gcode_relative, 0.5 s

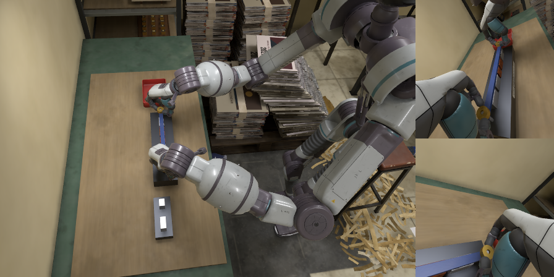R 759 -139 82, 1 1 -100, 75 -66 0, 10, tips 24 36 133, 27 78 134, 9 54 90. L 769 150 84, 0 0 -100, -52 85 0, 13, tips 24 -36 134, 25 -85 135, 9 -54 93. Camera 774 794 1126, -14 -59 -80, -99 16 6

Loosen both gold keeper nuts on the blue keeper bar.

T1 G91 G1 X3.0 Y0.0 Z0.0 A-0.3 B0.1 C44.3 S0.0
T1 M100 (thumb) 0.0 5.3 -2.2
T1 M100 (index) 1.3 -5.7 -1.9
T1 M100 (middle) 0.0 0.5 -6.0
T2 G91 G1 X-0.4 Y0.3 Z-0.4 A0.0 B-0.1 C43.8 S0.0
T2 M100 (thumb) 1.8 -15.2 -6.4
T2 M100 (index) 3.3 14.9 -6.1
T2 M100 (middle) 0.0 0.4 -6.7
